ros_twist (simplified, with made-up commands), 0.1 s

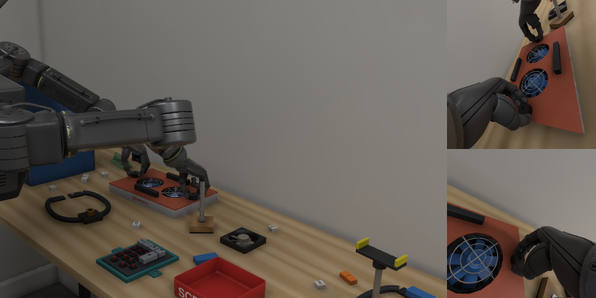R 591 -26 41, 0 0 -100, 94 -33 0, 18, tips 11 23 104, 20 53 105, 6 54 106, -8 34 48, -18 34 44. L 540 206 41, -1 0 -100, -79 61 1, 19, tips 12 -24 104, 20 -55 105, 5 -55 105, -8 -34 48, -18 -34 44. Base. Camera -202 -1167 629, 59 75 -31, 79 -61 3

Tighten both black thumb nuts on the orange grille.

right_twist: {linear: {x: 0.000, y: 0.000, z: 0.000}, angular: {x: -0.02, y: -0.01, z: -1.04}}
right_gripper: {position: 0.003}
right_thumb: {thumb_x: 0.000, thumb_y: 0.000, thumb_z: 0.000}
right_index: {index_x: 0.000, index_y: 0.000, index_z: 0.000}
right_middle: {middle_x: 0.000, middle_y: 0.000, middle_z: 0.000}
right_ring: {ring_x: 0.000, ring_y: 0.000, ring_z: 0.000}
right_little: {little_x: 0.000, little_y: 0.000, little_z: 0.000}
left_twist: {linear: {x: -0.004, y: -0.005, z: 0.001}, angular: {x: -0.01, y: -0.02, z: -1.04}}
left_gripper: {position: 0.004}
left_thumb: {thumb_x: 0.000, thumb_y: 0.000, thumb_z: 0.000}
left_index: {index_x: 0.000, index_y: 0.000, index_z: 0.000}
left_middle: {middle_x: 0.000, middle_y: 0.000, middle_z: 0.000}
left_ring: {ring_x: 0.000, ring_y: 0.000, ring_z: 0.000}
left_little: {little_x: 0.000, little_y: 0.000, little_z: 0.000}
cmd_vel: {linear: {x: 0.000, y: 0.000}, angular: {z: 0.00}}
